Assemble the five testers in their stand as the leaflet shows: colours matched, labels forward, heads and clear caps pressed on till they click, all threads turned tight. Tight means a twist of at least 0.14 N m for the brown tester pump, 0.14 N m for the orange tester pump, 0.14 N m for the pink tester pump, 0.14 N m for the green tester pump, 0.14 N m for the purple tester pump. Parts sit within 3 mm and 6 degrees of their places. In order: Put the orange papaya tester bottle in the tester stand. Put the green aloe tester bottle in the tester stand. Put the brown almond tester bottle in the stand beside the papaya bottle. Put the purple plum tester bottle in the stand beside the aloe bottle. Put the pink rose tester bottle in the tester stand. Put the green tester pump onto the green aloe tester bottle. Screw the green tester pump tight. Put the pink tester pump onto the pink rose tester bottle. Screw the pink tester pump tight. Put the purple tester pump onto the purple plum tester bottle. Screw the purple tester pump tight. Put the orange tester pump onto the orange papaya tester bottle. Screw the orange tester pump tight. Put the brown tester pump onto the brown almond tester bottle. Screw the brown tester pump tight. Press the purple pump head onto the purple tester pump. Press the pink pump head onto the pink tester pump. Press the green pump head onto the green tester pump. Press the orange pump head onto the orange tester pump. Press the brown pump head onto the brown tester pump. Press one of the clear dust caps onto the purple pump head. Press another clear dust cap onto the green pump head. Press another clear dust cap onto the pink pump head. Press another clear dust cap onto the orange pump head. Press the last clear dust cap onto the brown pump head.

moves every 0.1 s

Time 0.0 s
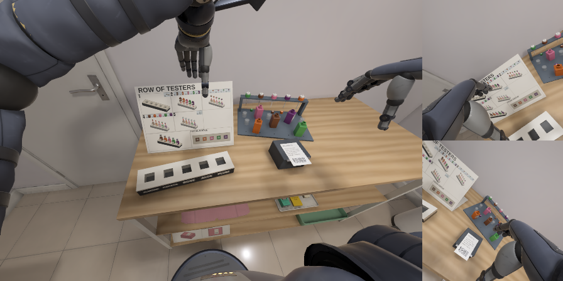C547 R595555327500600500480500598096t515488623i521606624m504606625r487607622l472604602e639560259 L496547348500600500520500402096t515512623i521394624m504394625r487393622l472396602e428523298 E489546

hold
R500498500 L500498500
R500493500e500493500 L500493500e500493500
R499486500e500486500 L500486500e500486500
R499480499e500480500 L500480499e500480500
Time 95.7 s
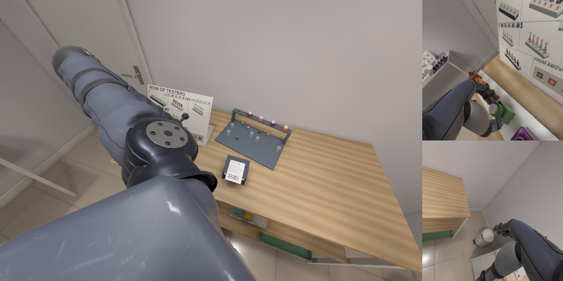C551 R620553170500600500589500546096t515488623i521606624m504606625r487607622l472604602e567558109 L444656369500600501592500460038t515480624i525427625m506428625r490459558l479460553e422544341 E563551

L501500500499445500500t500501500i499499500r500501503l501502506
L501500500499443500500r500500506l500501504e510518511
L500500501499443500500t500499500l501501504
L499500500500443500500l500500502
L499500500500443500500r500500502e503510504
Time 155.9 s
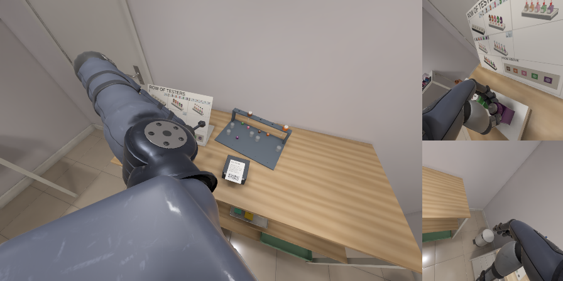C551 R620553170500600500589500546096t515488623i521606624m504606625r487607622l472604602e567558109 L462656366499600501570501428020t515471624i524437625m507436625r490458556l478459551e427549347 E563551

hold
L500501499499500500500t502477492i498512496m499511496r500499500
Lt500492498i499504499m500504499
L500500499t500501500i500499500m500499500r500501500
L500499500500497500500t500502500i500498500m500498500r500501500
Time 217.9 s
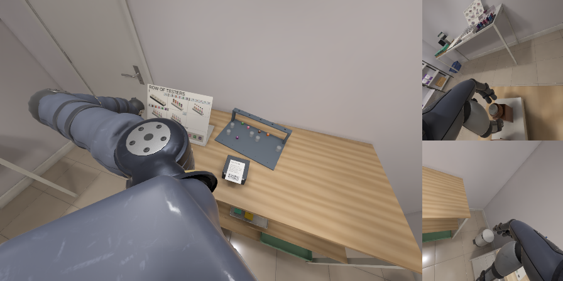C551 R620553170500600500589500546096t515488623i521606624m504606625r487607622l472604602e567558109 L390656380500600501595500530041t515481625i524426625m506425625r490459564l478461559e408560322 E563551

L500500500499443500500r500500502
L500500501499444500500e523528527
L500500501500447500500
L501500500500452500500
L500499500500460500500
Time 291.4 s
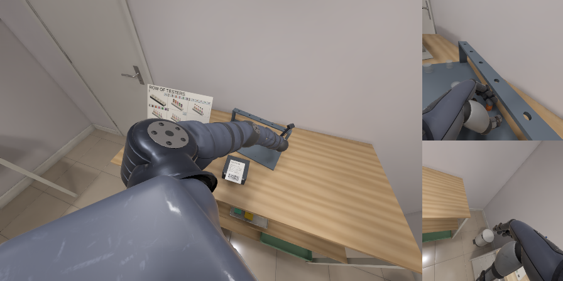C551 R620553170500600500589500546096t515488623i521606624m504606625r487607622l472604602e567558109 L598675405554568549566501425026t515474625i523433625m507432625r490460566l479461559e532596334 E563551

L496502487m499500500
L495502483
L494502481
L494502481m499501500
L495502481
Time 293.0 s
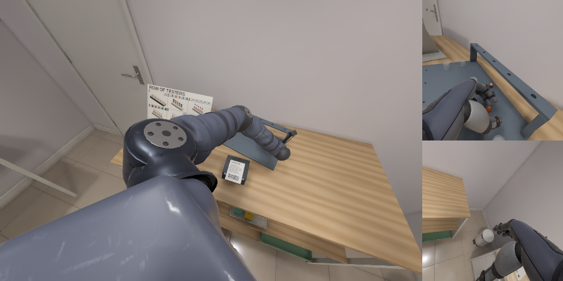C551 R620553170500600500589500546096t515488623i521606624m504606625r487607622l472604602e567558109 L594671390554568549566500425026t515474625i523433625m506433625r490460566l479461559e526589345 E563551

L498493502497505503500
L496486503494509508500
L495486505490515514500
L494491506488520519500
L494493507489522521500
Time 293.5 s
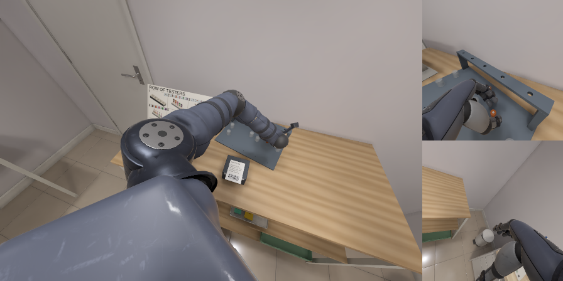C551 R620553170500600500589500546096t515488623i521606624m504606625r487607622l472604602e567558109 L592667391546585524546501411026t515474625i523433625m506433625r490460566l479461559e519579353 E563551

L495495506490522522500
L495497506492522523500
L496500505494521523500
L499506503496515517500
L501512501498509509500
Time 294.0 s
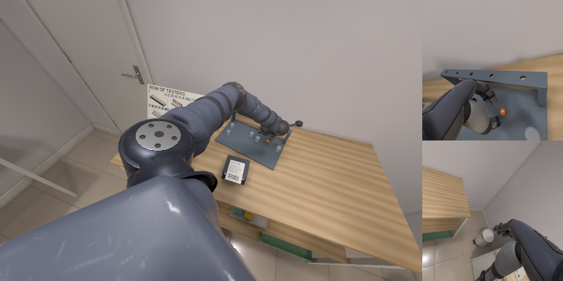C551 R620553170500600500589500546096t515488623i521606624m504606625r487607622l472604602e567558109 L589667393519598503515500401026t515474625i523433625m506433625r490460566l479461559e519573355 E563551

L500510501
hold
L500500501
hold
hold
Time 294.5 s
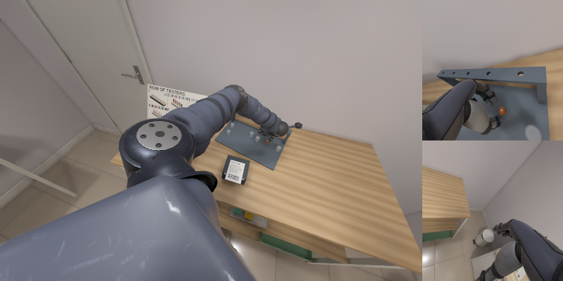C551 R620553170500600500589500546096t515488623i521606624m504606625r487607622l472604602e567558109 L589670393516599502512500401026t515474625i523433625m506433625r490460566l479461559e520575354 E563551

L502509501
L504518502
L504522502
L503519501
L502512500
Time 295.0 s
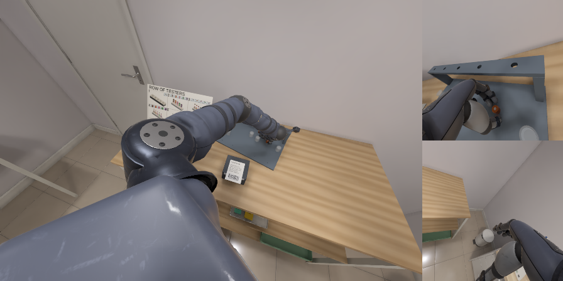C551 R620553170500600500589500546096t515488623i521606624m504606625r487607622l472604602e567558109 L591679394516599502512500401026t515474625i523433625m506433625r490460566l479461559e524582349 E563551

hold
Lm501499501
hold
L500501500
hold
Lt500494500i500504500m500505500
hold
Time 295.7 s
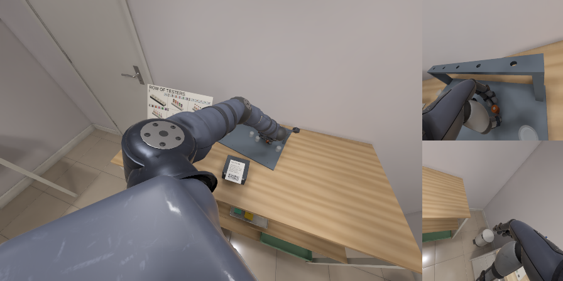C551 R620553170500600500589500546096t515488623i521606624m504606625r487607622l472604602e567558109 L591679394516599502512500401021t515471625i523435625m507435625r490460566l479461559e525583349 E563551

Li500504500
Lt500495500i500504500m500505500
Lt500495500i500504500m500504500
Lt500495500i500505500m500504500
Lt500500499i500505500m500499500
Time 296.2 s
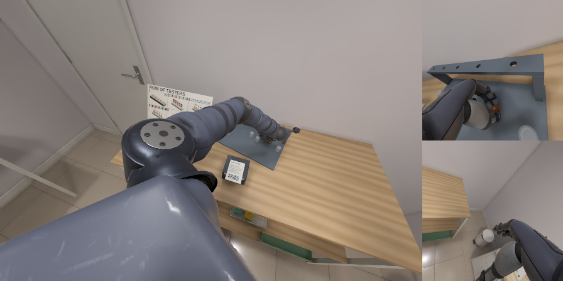C551 R620553170500600500589500546096t515488623i521606624m504606625r487607622l472604602e567558109 L591679394516599502512500401012t515467625i524440626m507440625r490460566l479461559e525583349 E563551

Lt500497499i500501500m500501500
Lt501489497i499503499m499504499r500500499
Lt502481494i499505497m499508497r500500497l501500497
Lt502477492i498509497m499510496
Lt502480492i498510496r500500497
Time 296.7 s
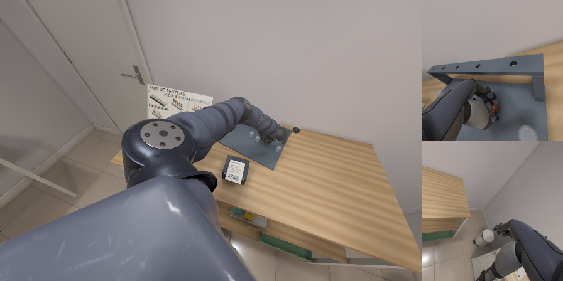C551 R620553170500600500589500546096t515488623i521606624m504606625r487607622l472604602e567558109 L591679394516599502512500401009t516464624i524441625m506440625r490460564l479461557e525583349 E563551

L498495500t501481493r500500497l501500498
L496484499m500510495l500500498
L487473500500498500500m500511495r500500497l500500498
L473469498500495501500r500500497l500500498
L459473497500492501500
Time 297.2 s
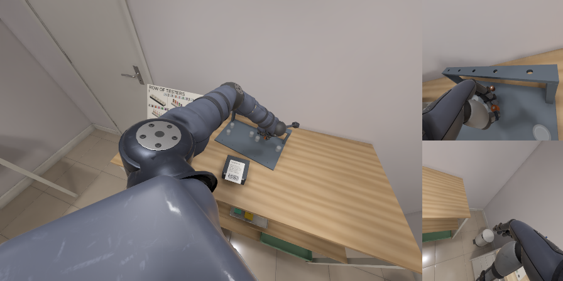C551 R620553170500600500589500546096t515488623i521606624m504606625r487607622l472604602e566558109 L585670393515599503515500401008t515464624i523441625m506440625r491460560l479461554e517574356 E563551

L450481495500490500500r499499497l500499498e464475521
L446489495500489500500e463482517
L445492495500488501500
L445492495500488501500
L445491494500488500500r500499499l500499499
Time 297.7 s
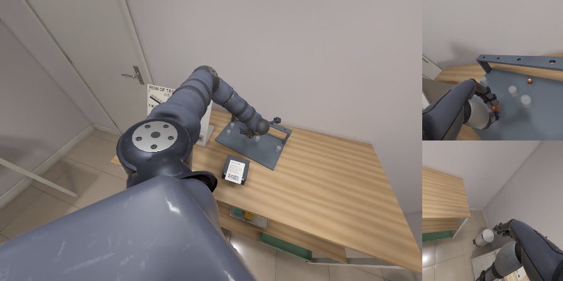C551 R620553170500600500589500546096t515488623i521606624m504606625r487607622l472604602e567558109 L558663390514599507534501406008t515464624i523441625m506440625r490459557l479460552e497565364 E563551

L445491494500488500500
L445491495499488501500
L446492495499488501500
L446493495500488501500r500498499l500499500
L446492495500489501500
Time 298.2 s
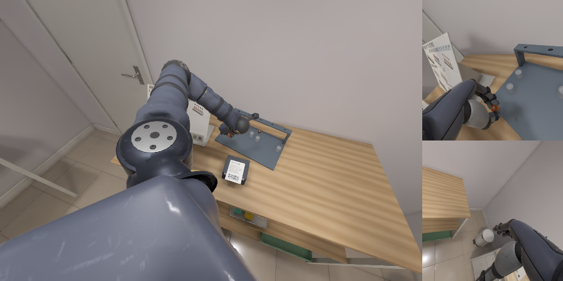C551 R620553170500600500589500546096t515488623i521606624m504606625r487607622l472604602e567558109 L526657387512599510556501417008t515464624i523441625m506440625r490457556l478458551e474561366 E563551

L446491494500489501500
L446491494500488500500
L445492495500488500500
L446492495500488501500
L446491495500488501500
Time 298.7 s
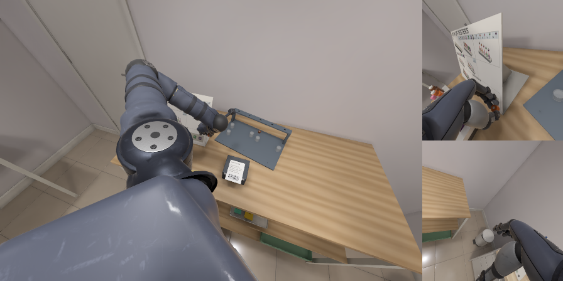C551 R620553170500600500589500546096t515488623i521606624m504606625r487607622l472604602e567558109 L497653384509599512572502431008t515464624i523441625m506440625r490457556l478458551e449559360 E563551

L447491495500488500500
L446492495500488500500
L446492494500489501500e460492472
L446491494500489501500e460493469
L446491495500488501500e462492467
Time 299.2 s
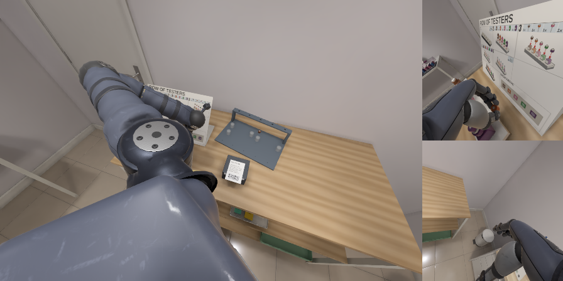C551 R620553170500600500589500546096t515488623i521606624m504606625r487607622l472604602e567558109 L468648381506599514585502448008t515464624i523441625m506440625r490457556l478458551e427554346 E563551

L447491495500488500500e467492466
L447492495500488500500e470488466
L446492495500488501500e474489466
L446491495500488501500e477488466
L446491494500489501500e480489466
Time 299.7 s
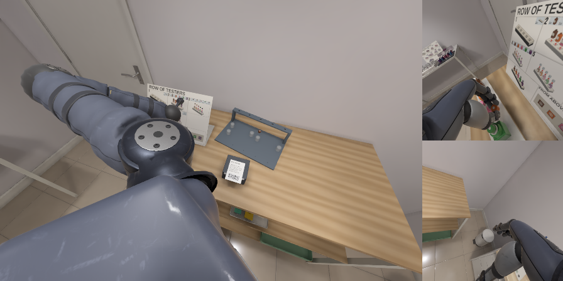C551 R620553170500600500589500546096t515488623i521606624m504606625r487607622l472604602e567558109 L439643379502599515595503467008t515464624i523441625m506440625r490457556l478458551e411549328 E563551

L446491494500489501500e484488469
L446492495500488500500e487488471
L448496495500488500500
L450503495500489501500e497486489
L463512497500492501500e502492502
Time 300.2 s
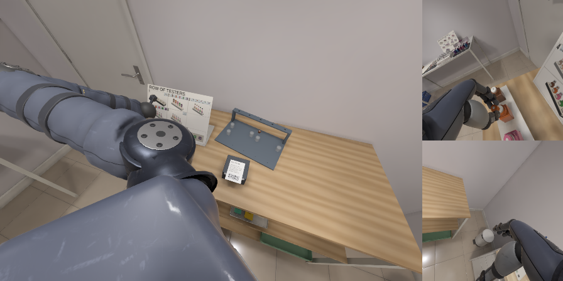C551 R620553170500600500589500546096t515488623i521606624m504606625r487607622l472604602e567558109 L414641376499599515599503486008t515464624i523441625m506440625r490457556l478458551e406542315 E563551

L482520499t500482494e502503507
L496519500
hold
L500502500
Lt502481493i499508497
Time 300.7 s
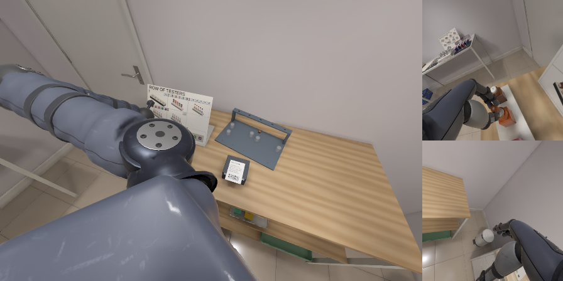C551 R620553170500600500589500546096t515488623i521606624m504606625r487607622l472604602e567558109 L409648375498599515599504489008t514464625i523442625m506440625r490457556l478458551e406544317 E563551

hold
hold
hold
hold
L501500500
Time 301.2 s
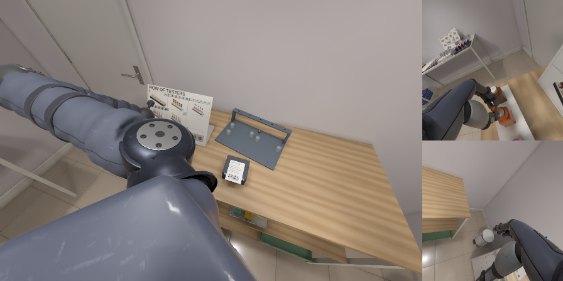C551 R620553170500600500589500546096t515488623i521606624m504606625r487607622l472604602e567558109 L409648375498599515599504489008t514464625i524442625m506440625r490457556l478458551e407544317 E563551

Lt503481493
hold
hold
L500502501496500500500
L501504502494500501500
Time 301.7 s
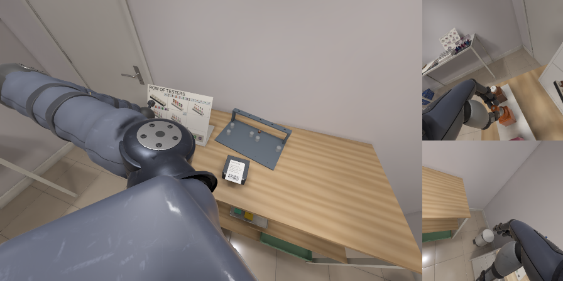C551 R620553170500600500589500546096t515488623i521606624m504606625r487607622l472604602e567558109 L409648376498599511599503489008t514464625i524442625m506440625r490457556l478458551e407544319 E563551

L501505502495500501500
L500505501
hold
hold
hold
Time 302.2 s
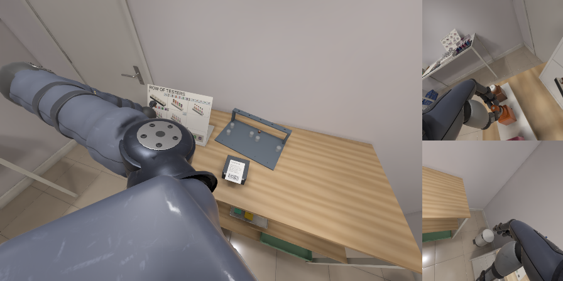C551 R620554170500600500589500546096t515488623i521606624m504606625r487607622l472604602e567558109 L409650376497600508599504489008t514464624i524442625m507440625r490457556l478458551e408545322 E563551

Lt504481493m499512494
L500502501
L500505500
L500508500
L500510500
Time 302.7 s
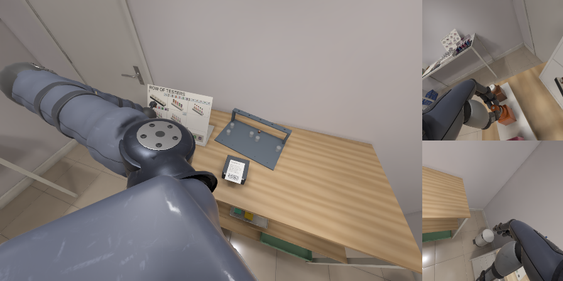C551 R620554170500600500589500546096t515488623i521606624m504606625r487607622l472604602e566558109 L409651376497600509599504489008t516464625i524442625m506441625r490457556l478458551e408545323 E563551

L500511501
L500511501
L500507501
L500503500
L500500500
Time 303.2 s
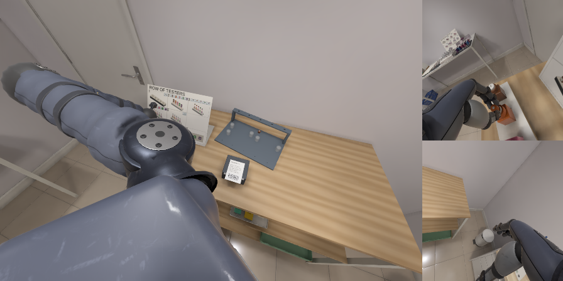C551 R620554170500600500589500546096t515488623i521606624m504606625r487607622l472604602e566558109 L409651376497600509599504489008t516464625i524442625m506441625r490457556l478458551e409546323 E563551

L500497501t500481493m500511495
L500496501
L500496500t500484494i498507498m500509496e498501496
Lt500487495i498506498m499508496
hold
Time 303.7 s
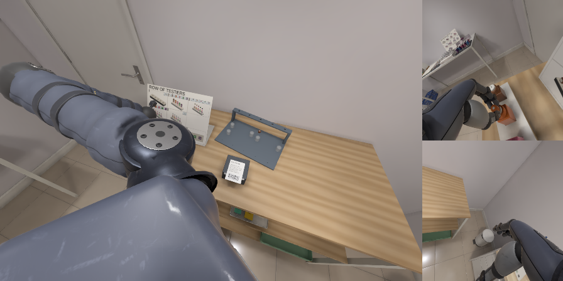C551 R620553170500600500589500546096t515488623i521606624m504606625r487607622l472604602e567558109 L409650376497600508599504489009t516465624i523442625m506441625r490457556l478458551e408545321 E563551

Lt500487496i499506498
Lm500508497
hold
hold
Lt501485495
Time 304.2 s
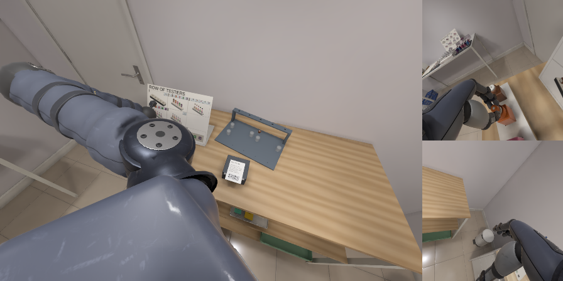C551 R620553170500600500589500546096t515488623i521606624m504606625r487607622l472604602e567558109 L409650376497600508599504489009t515465625i524442625m506441625r490457556l478458551e408545321 E563551

L500501499
L500504500
L500505500t501484495
Li498506498m499509496
Lt501483494i498507498
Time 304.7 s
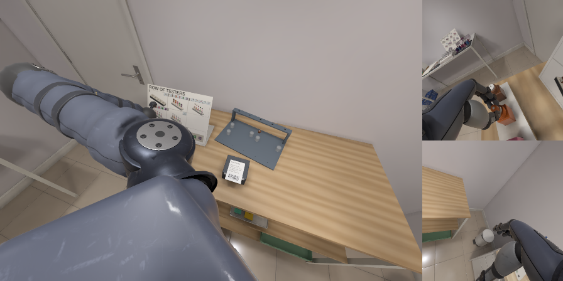C551 R620553170500600500589500546096t515488623i521606624m504606625r487607622l472604602e567558109 L409651376497600509599504489008t515464625i524442625m506441625r490457556l478458551e408545322 E563551

Lt501481493i498508497m499511495
Lm500511495
hold
Lt500489496i499505498m500507497
Lt500498500i500501500m500501500
L501500500t500501500i500499500m499499500
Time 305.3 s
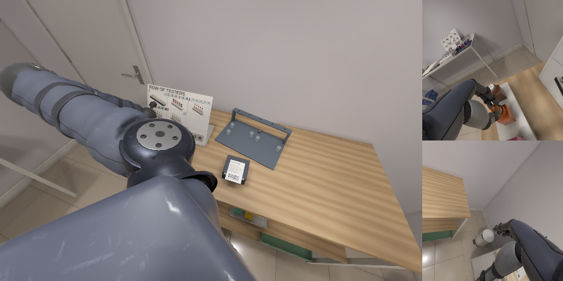C551 R620553170500600500589500546096t515488623i521606624m504606625r487607622l472604602e567558109 L409651376497600509599504489009t515465625i523441625m506441625r490457556l478458551e408545322 E563551

Lt500502500i500497500m500497500
L500496500t500503500i500496500m500496500
L500485500t500507500i500493500m500494500r500501501l500501501
L501479500t500507499i500493500m500493500r500501502l500500503
L501486499i500496500m500497500r500502506l500501504
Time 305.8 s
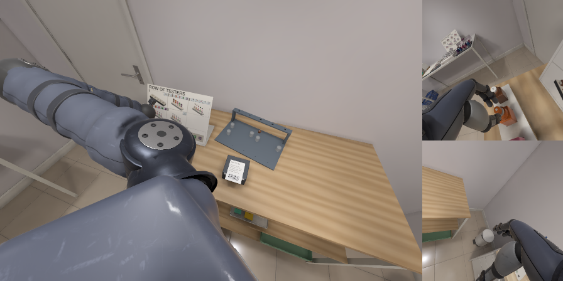C551 R620553170500600500589500546096t515488623i521606624m504606625r487607622l472604602e567558109 L410646376497600508599504489022t515471625i523434625m505434625r490457557l478459552e408542320 E563551

Lm501499500r500501504l501502506
L500500500t500501500r500502506
Lr500501505l501501502
Ll500500502
L501499500t500503500i500496500m500497500
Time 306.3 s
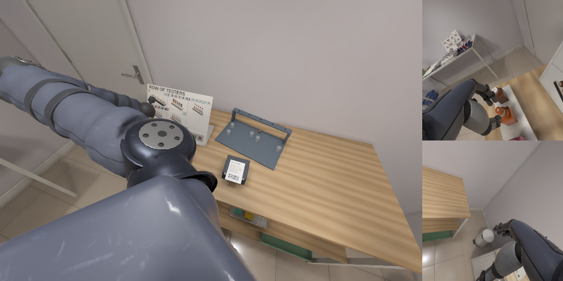C551 R620553170500600500589500546096t515488623i521606624m504606625r487607622l472604602e567558109 L410645376497600508599504489026t515474624i523433625m506433625r490460565l478460558e408542319 E563551

L515493500502501499500t500512500i500488500m500488500r500500501e499501498
L533487501504503498500e498500497
L546491502505504497500l501501501e502504506
L552501502505505496500e507509516
L555508503505505496500e509514521
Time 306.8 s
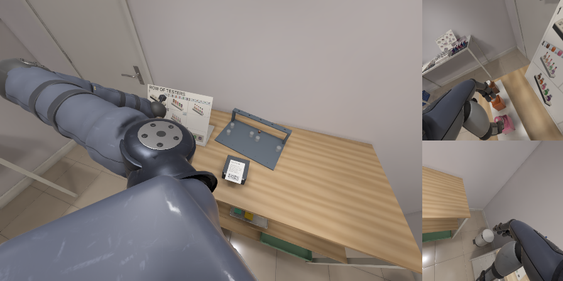C551 R620553170500600500589500546096t515488623i521606624m504606625r487607622l472604602e567558109 L427642377502599515599501483050t515485624i523421625m506421625r490460566l479461560e409544322 E563551

L555509503505505496500e512517524
L554509503506505496500
L554509502506506495500
L554508501505506495500
L554508502505505495500e525514531
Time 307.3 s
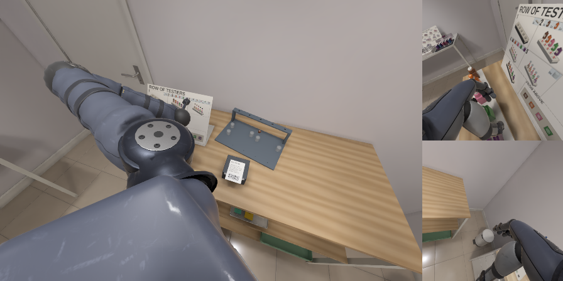C551 R620553170500600500589500546096t515488623i521606624m504606625r487607622l472604602e567558109 L454646378510597524597496474050t515486624i523421625m506421625r490460566l479461560e418551337 E563551

L554508504505505496500e530512533
L554508506505506496500e537508535
L554509506504506495500
L554508506504505495500
L554507507504505495500
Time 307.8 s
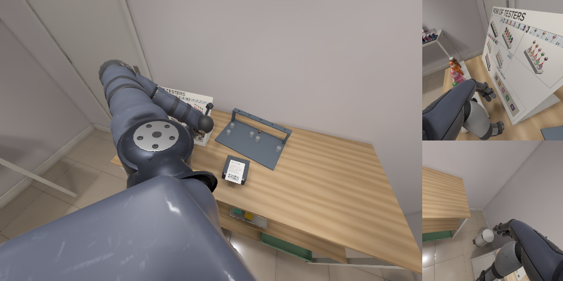C551 R620553170500600500589500546096t515488623i521606624m504606625r487607622l472604602e567558109 L483651381521593530593491464050t515486624i523421625m506421625r490460566l479461560e438557354 E563551

L554507509504506496500
L553508510504506496500
L553508511504505495500
L553507513504505495500
L552506513504505496500
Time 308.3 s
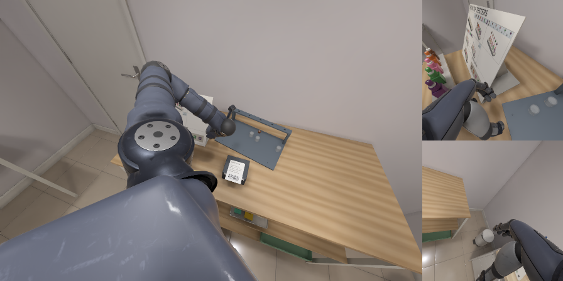C551 R620553170500600500589500546096t515488623i521606624m504606625r487607622l472604602e567558109 L515655388532588535588486454050t515486624i523421625m506421625r490460566l479461560e461562364 E563551

L552507513504505496500
L552507514504505496500e542506505
L552506514504505495500
L552506514504505495500
L552507514503506496500
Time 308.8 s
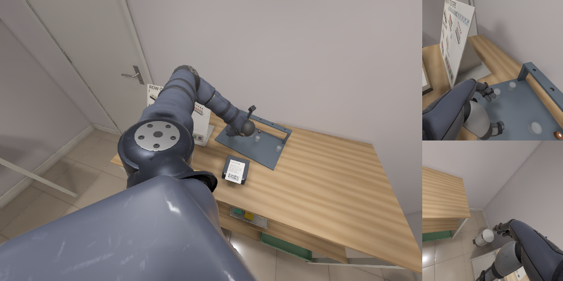C551 R620553170500600500589500546096t515488623i521606624m504606625r487607622l472604602e567558109 L540658395541583538582484446050t515486624i523421625m506421625r490460566l479461560e483566366 E563551

L552507514503506496500
L552507514504505496500
L552507514504505495500
L552507514503506495500e539512488
L550507514503506496500
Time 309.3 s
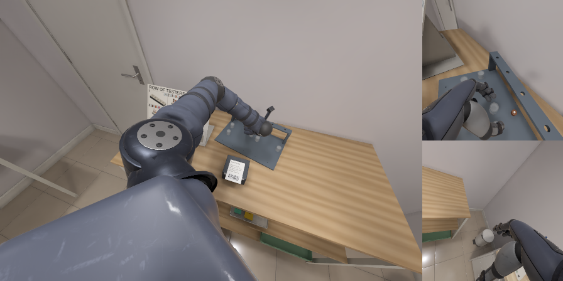C551 R620553170500600500589500546096t515488623i521606624m504606625r487607622l472604602e567558109 L572662403552576538574481436050t515486624i523421625m506421625r490460566l479461560e504573361 E563551

L539510512503504497500
L525513510
L512510507
L503504503
hold
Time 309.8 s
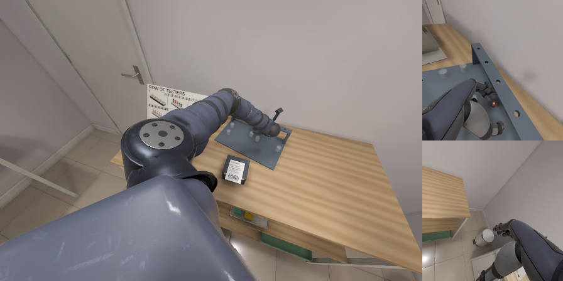C551 R620553170500600500589500546096t515488623i521606624m504606625r487607622l472604602e567558109 L584666408556574538572480433050t515486624i523421625m506421625r490460566l479461560e515579355 E563551

hold
hold
hold
L505505503
L509510506
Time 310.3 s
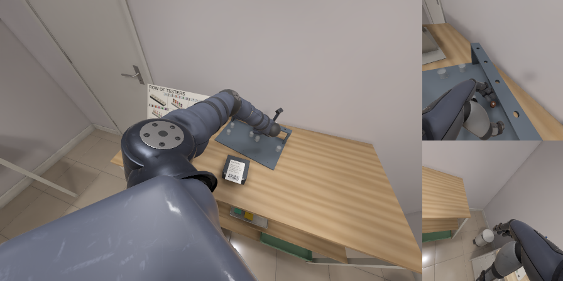C551 R620553170500600500589500546096t515488623i521606624m504606625r487607622l472604602e567558109 L585667408556574538572481433050t515486624i523421625m506421625r490460566l479461560e516580355 E563551

L511512506
L509511506
L505510504
L502508501
L500505500
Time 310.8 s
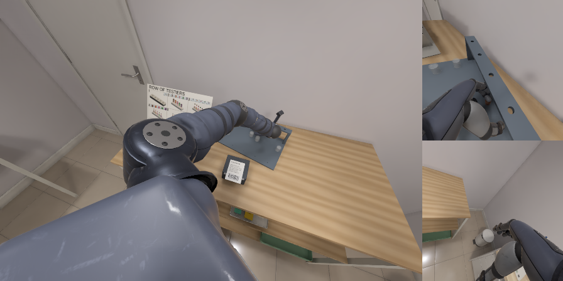C551 R620553170500600500589500546096t515488623i521606624m504606625r487607622l472604602e567558109 L589673411556574538572480433050t515486624i523421625m506421625r490460566l479461560e522586349 E563551

L500503499
L502502493
L505502487
L507501483
L507501482
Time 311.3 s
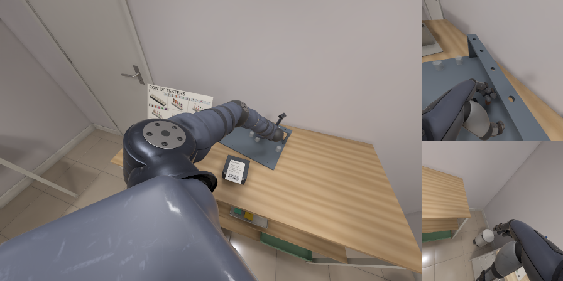C551 R620553170500600500589500546096t515488623i521606624m504606625r487607622l472604602e567558109 L591673405556574538572481433050t515486624i523421625m507421625r490460566l479461560e523586348 E563551

L507502482m499500501
L507502482
L507502481m498500501
L506502481
L507502481
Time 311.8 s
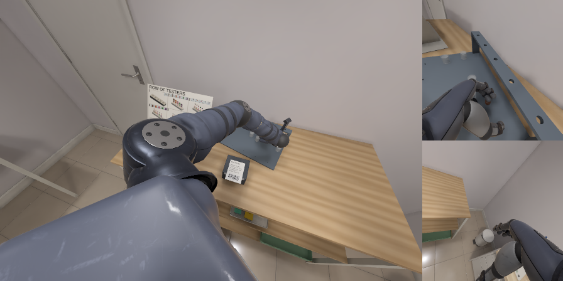C551 R620553170500600500589500546096t515488623i521606624m504606625r487607622l472604602e567558109 L594673397555574538572481433050t515486624i523421625m506420625r490460566l479461560e525585348 E563551

L507502481
L507503482
L506502484
L504501489
L502499495
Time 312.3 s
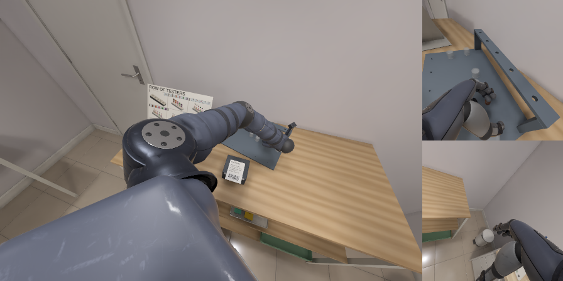C551 R620553170500600500589500546096t515488623i521606624m504606625r487607622l472604602e567558109 L597673389555574538572481433050t515486624i523421625m506420626r490460566l479461560e527585346 E563551

L501494499
L500490500
L500492501m501500499
L499497500
hold
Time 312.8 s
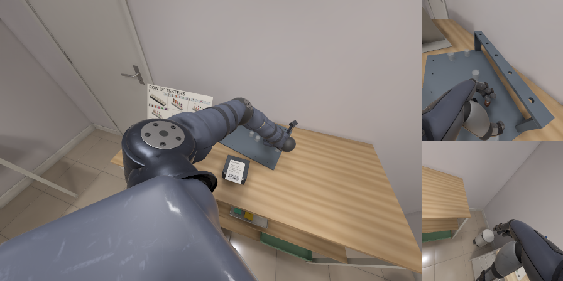C551 R620553170500600500589500546096t515488623i521606624m504606625r487607622l472604602e567558109 L597670389556574538572480433050t515486624i523421625m506421625r490460566l479461560e526583348 E563551

hold
L498493502497506504500t500496500i500504500m500504500
L495486504495513509500t500488500i500512500m500511500
L493486507494519513500m500511500
L492493507493523517500t500496500i500501500m500501500l500500499
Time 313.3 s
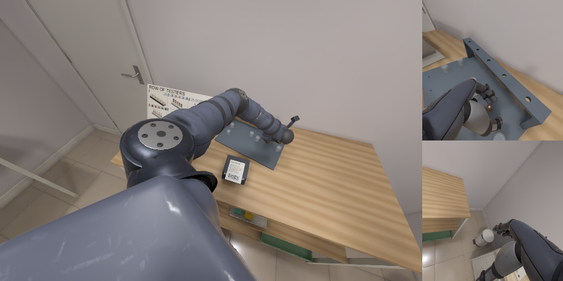C551 R620553170500600500589500546096t515488623i521606624m504606625r487607622l472604602e567558109 L594666390550584521559485421030t515476624i524431625m506430625r490460566l479461560e521577353 E563551

L491497508495525520500t500500501i500501500m500502500
L493498506497527521500t501500500i500501500
L493499506500528521500t501491498i500507499m500507499r500500498l500499499
L494501505502527520500t500497499i500499500m500501500r500500501l500500501
L496508504503520515500t500491498i500502499m500503499r500500499l500500499
